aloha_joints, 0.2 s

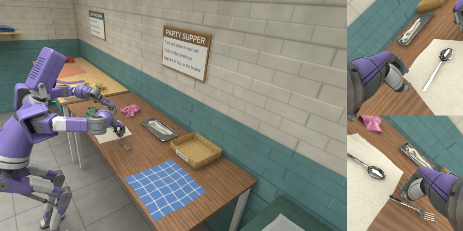R joints 131 48 -114 117 48 -64 80, 539 -156 45, 0 -6 -100, 100 5 0, 0, tips 15 41 125, 24 51 126, 7 51 126, -10 41 66. L joints 106 43 -73 105 56 -69 39, 585 105 87, 1 2 -100, -92 38 0, 32, tips 14 -24 124, 24 -70 125, 6 -71 125, -10 -40 66. Torso joints 343. Base. Camera -11 -1414 937, 57 68 -46, 79 -61 7
[1.851, 0.753, -1.279, 1.825, 0.984, -1.205, 0.676, 0.33, 0.014, -0.024, 0.124, 0.024, -0.070, 0.125, 0.006, -0.071, 0.125, -0.010, -0.040, 0.066, 2.287, 0.844, -1.983, 2.050, 0.843, -1.118, 1.389, 0.00, 0.015, 0.041, 0.125, 0.024, 0.051, 0.126, 0.007, 0.051, 0.126, -0.010, 0.041, 0.066, 0.343, 0.000, 0.000, 0.000]

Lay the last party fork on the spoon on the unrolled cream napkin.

[1.852, 0.752, -1.279, 1.826, 0.982, -1.207, 0.680, 0.33, 0.015, -0.023, 0.124, 0.024, -0.070, 0.125, 0.006, -0.070, 0.125, -0.010, -0.040, 0.065, 2.287, 0.846, -1.983, 2.051, 0.843, -1.116, 1.388, 0.00, 0.015, 0.045, 0.123, 0.023, 0.048, 0.125, 0.007, 0.048, 0.125, -0.010, 0.041, 0.064, 0.343, 0.000, 0.000, 0.000]
